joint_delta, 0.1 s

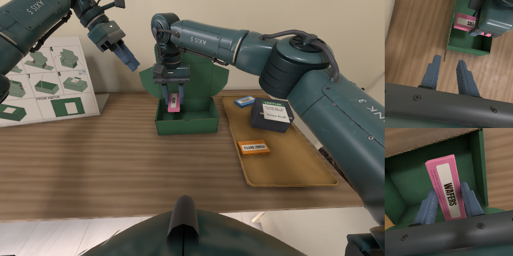R joints 104 -4 -92 50 -77 97 -125, 537 41 1003, -1 0 -100, 0 100 0, 38. L joints 103 26 -75 46 -67 100 -62, 597 170 1107, 1 -51 -86, -100 -1 0, 28. Torso joints 327. Base. Camera 112 -4 1261, 73 -3 -68, -5 -100 0

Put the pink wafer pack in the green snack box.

R483507493519491482499497 L500499500497500500499500 B500500500
